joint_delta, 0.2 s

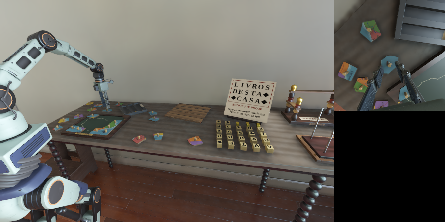R joints 11 55 -13 72 13 54 18, 610 -201 54, 0 0 -100, -70 -71 0, 41. Torso joints 337. Base. Camera -556 -602 488, 91 -5 -42, -9 -99 -7

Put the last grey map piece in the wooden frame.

R502513503502502483498488 B500500500
